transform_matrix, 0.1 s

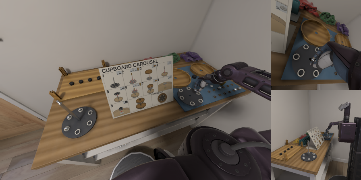R 281 -535 112, -10 22 -97, 83 -51 -20, 6, tips 13 27 104, 13 54 105, 6 38 53, -9 35 47, -18 35 43. Base. Head -26 49. Camera 119 -39 528, 59 -29 -75, -45 -90 0
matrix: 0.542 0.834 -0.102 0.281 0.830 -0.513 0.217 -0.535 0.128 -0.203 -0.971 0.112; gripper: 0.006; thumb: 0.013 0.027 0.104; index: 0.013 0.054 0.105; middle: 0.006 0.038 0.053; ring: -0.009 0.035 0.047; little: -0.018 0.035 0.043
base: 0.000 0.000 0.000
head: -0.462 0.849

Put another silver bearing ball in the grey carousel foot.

matrix: 0.390 0.911 -0.132 0.298 0.901 -0.348 0.258 -0.478 0.189 -0.219 -0.957 0.125; gripper: 0.000; thumb: 0.014 0.038 0.101; index: 0.014 0.044 0.102; ring: -0.008 0.035 0.048
